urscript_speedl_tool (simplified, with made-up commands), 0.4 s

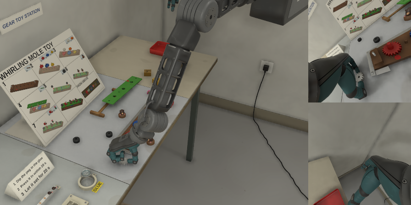R 95 662 1745, -20 95 -25, -13 23 97, 72, tips 15 -12 123, 16 105 124, 6 44 75, -10 40 66. L -101 865 817, -2 99 -13, 99 0 -16, 16, tips 17 -22 107, 18 -63 108, 7 -43 67, -10 -41 59. Base. Camera 862, 1 59 80, 100 -1 0

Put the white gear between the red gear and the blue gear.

right: speedl(in_tool([0.000, 0.000, 0.000, 0.00, 0.00, 0.00]), a=5)
right: rq_move(64)
right: set_thumb([0.000, 0.000, 0.000])
right: set_index([0.000, 0.000, 0.000])
right: set_middle([0.000, 0.000, 0.000])
right: set_ring([0.000, 0.000, 0.000])
left: speedl(in_tool([0.012, 0.000, -0.081, 0.01, 0.00, 0.06]), a=5)
left: rq_move(253)
left: set_thumb([0.000, 0.000, 0.000])
left: set_index([0.000, 0.000, 0.000])
left: set_middle([0.000, 0.000, -0.004])
left: set_ring([0.000, 0.000, 0.000])
set_base([0.000, 0.000, 0.000])
